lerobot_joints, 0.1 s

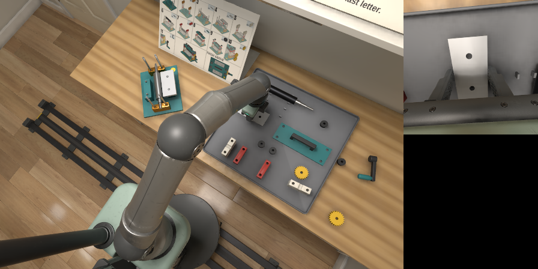R joints 7 44 0 89 0 47 -97, 616 -68 27, 0 0 -100, 100 -1 0, 55. Torso joints 468. Base. Camera 267 -207 958, 17 27 -95, 54 -83 -14
{"j1.pos": 6.5, "j2.pos": 43.8, "j3.pos": -0.3, "j4.pos": 88.9, "j5.pos": 0.4, "j6.pos": 47.5, "j7.pos": -96.6, "grip.pos": 50, "t1.pos": 468.0, "forward.pos": 0.0, "left.pos": 0.0, "turn_left.pos": 0.0}

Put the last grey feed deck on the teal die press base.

{"j1.pos": 4.4, "j2.pos": 40.5, "j3.pos": -1.5, "j4.pos": 89.6, "j5.pos": 1.1, "j6.pos": 49.9, "j7.pos": -94.3, "grip.pos": 39, "t1.pos": 468.2, "forward.pos": 0.0, "left.pos": 0.1, "turn_left.pos": 0.0}
